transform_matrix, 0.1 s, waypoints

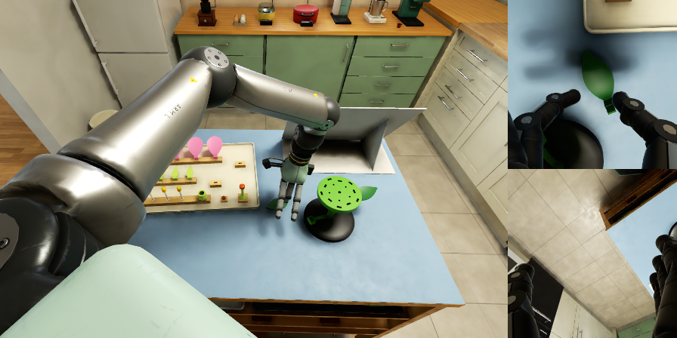R 463 -377 480, 0 0 -100, 0 100 0, 126, tips 0 -75 145, 23 74 147, 0 74 147, -23 74 147. L 571 229 73, -16 14 -98, 85 52 -7, 34, tips 0 31 145, 23 -100 131, 0 -21 147, -23 -101 131. Base. Head 34 48. Camera 121 42 715, 56 37 -74, 55 -83 0
right matrix: -1.000 -0.001 -0.002 0.463 -0.001 1.000 0.002 -0.377 0.002 0.002 -1.000 0.480; gripper: 0.126; thumb: 0.000 -0.075 0.145; index: 0.023 0.074 0.147; middle: 0.000 0.074 0.147; ring: -0.023 0.074 0.147
left matrix: -0.500 0.851 -0.163 0.571 0.842 0.521 0.138 0.229 0.202 -0.068 -0.977 0.073; gripper: 0.034; thumb: 0.000 0.031 0.145; index: 0.023 -0.100 0.131; middle: 0.000 -0.021 0.147; ring: -0.023 -0.101 0.131
base: 0.000 0.000 0.000
head: 0.585 0.834

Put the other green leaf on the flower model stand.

right matrix: -1.000 0.000 -0.001 0.463 0.000 1.000 0.001 -0.377 0.001 0.001 -1.000 0.481
left matrix: -0.752 0.625 -0.210 0.594 0.624 0.777 0.078 0.226 0.212 -0.073 -0.975 0.066; gripper: 0.023; thumb: 0.000 0.023 0.144; index: 0.023 -0.102 0.129; middle: 0.000 -0.012 0.144; ring: -0.023 -0.102 0.129
base: 0.000 0.000 0.001
head: 0.587 0.833
